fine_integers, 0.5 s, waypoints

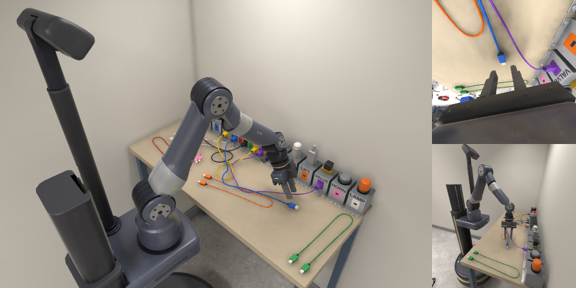R 526 -191 74, 11 -40 -91, 96 27 0, 32. Base. Camera -222 -645 939, 52 61 -60, 75 -66 -3
52556,-19140,7362,16724,22119,-3688,3177,0,0,0

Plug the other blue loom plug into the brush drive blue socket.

52250,-20378,2308,16666,20679,-3148,3177,-4,-2,-1
